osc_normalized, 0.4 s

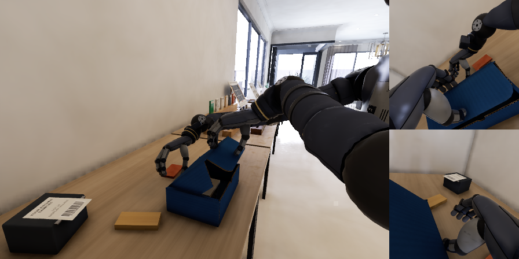R 685 97 921, -12 52 -84, 74 61 27, 50, tips 15 14 124, 21 79 125, 4 79 125, -12 80 121, -28 82 109. L 517 102 1029, 23 -3 -97, -96 13 -24, 50, tips 16 -14 124, 21 -79 126, 4 -79 125, -12 -80 121, -27 -82 109. Base. Camera 456 640 1228, 27 -93 -26, -96 -28 0

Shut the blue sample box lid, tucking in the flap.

[0.000, 0.000, 0.000, 0.000, 0.000, 0.000, -0.04, 0.000, 0.000, 0.000, 0.000, 0.000, 0.000, 0.000, 0.000, 0.000, 0.000, 0.000, 0.000, 0.000, 0.000, 0.000, 0.025, -0.004, -0.081, -0.025, -0.160, 0.000, -0.05, -0.006, 0.005, 0.000, 0.000, 0.000, 0.000, 0.000, 0.000, 0.000, 0.000, 0.000, 0.000, 0.000, 0.000, 0.000, 0.000, 0.000, 0.000]
